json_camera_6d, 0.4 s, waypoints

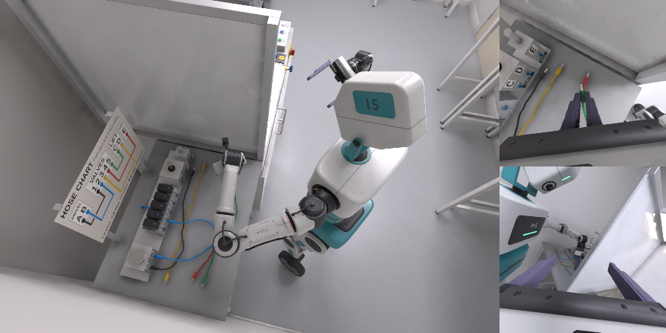R 290 -309 1154, -77 60 -23, -60 -80 -4, 128. L -108 14 1278, -18 16 97, 90 -38 23, 12. Base. Camera 1243, 1 -45 -89
{"right": {"position": [0.290, -0.309, 1.154], "rotation": [0.210, -0.105, -0.972, -0.605, -0.795, -0.044], "gripper": 0.128}, "left": {"position": [-0.108, 0.014, 1.278], "rotation": [-0.405, -0.911, 0.079, 0.896, -0.378, 0.233], "gripper": 0.012}, "base": [0.000, 0.000, 0.000]}

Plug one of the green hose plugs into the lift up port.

{"right": {"position": [0.290, -0.309, 1.154], "rotation": [0.210, -0.105, -0.972, -0.605, -0.795, -0.044], "gripper": 0.128}, "left": {"position": [-0.189, 0.038, 1.269], "rotation": [-0.736, -0.676, -0.047, 0.615, -0.696, 0.372], "gripper": 0.000}, "base": [0.000, 0.000, 0.000]}
